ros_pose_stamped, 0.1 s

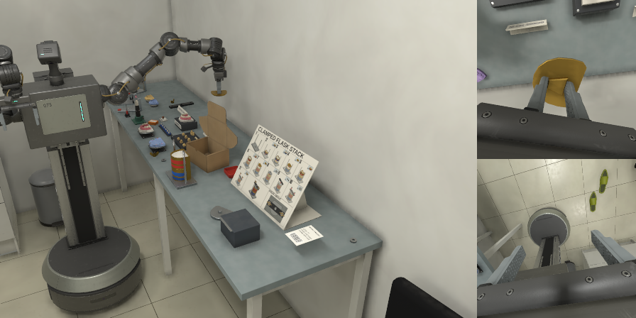R 342 -180 350, 0 0 -100, 0 -100 0, 110. L 26 837 239, -1 0 -100, -94 35 1, 29. Base. Camera 2198 -123 1039, -79 39 -46, 45 89 -1
right_pose: {position: {x: 0.3421, y: -0.1803, z: 0.3499}, orientation: {x: -1.000, y: 0.000, z: -0.001, w: 0.000}}
right_gripper: {position: 0.1100}
left_pose: {position: {x: 0.0256, y: 0.8372, z: 0.2393}, orientation: {x: 0.572, y: -0.820, z: -0.004, w: 0.001}}
left_gripper: {position: 0.0286}
base: {forward: 0.0000, left: 0.0000, turn_left: 0.000}

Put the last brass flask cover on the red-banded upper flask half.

right_pose: {position: {x: 0.3420, y: -0.1813, z: 0.3498}, orientation: {x: -1.000, y: 0.000, z: -0.001, w: 0.001}}
left_pose: {position: {x: 0.0487, y: 0.7940, z: 0.2718}, orientation: {x: 0.532, y: -0.846, z: 0.000, w: 0.000}}
left_gripper: {position: 0.0132}
